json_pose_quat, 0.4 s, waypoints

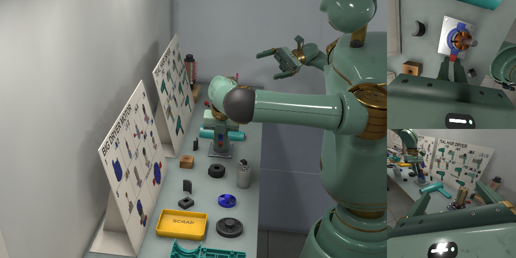R 345 -437 185, 78 62 -7, 59 -70 40, 110. L 480 -25 54, 0 -18 -98, -100 -3 0, 13. Base. Camera 384 1413 851, 11 -88 -46, -99 -14 3
{"right": {"position": [0.345, -0.437, 0.185], "rotation": [0.087, -0.630, -0.375, -0.675], "gripper": 0.110}, "left": {"position": [0.480, -0.025, 0.054], "rotation": [0.063, 0.715, -0.694, 0.062], "gripper": 0.013}, "base": [0.000, 0.000, 0.000]}

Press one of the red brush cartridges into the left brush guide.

{"right": {"position": [0.346, -0.437, 0.184], "rotation": [0.088, -0.628, -0.375, -0.676]}, "left": {"position": [0.480, -0.025, 0.055], "rotation": [0.062, 0.713, -0.695, 0.060], "gripper": 0.028}, "base": [0.000, 0.000, 0.001]}
